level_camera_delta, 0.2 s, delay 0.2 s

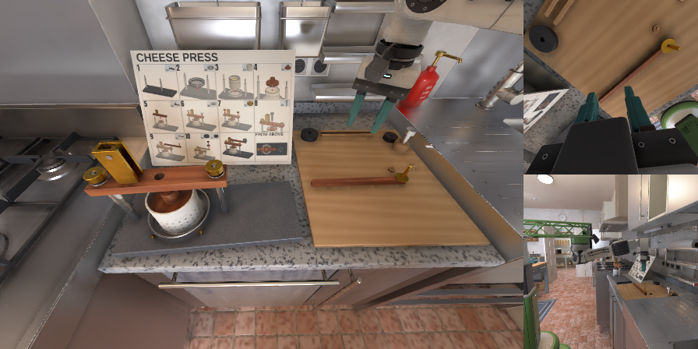R 232 239 375, -1 100 0, 85 1 -52, 42. Base. Head -14 48. Camera 410, 0 74 67, 100 0 0

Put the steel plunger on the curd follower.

R592518542501496499500 B500500500
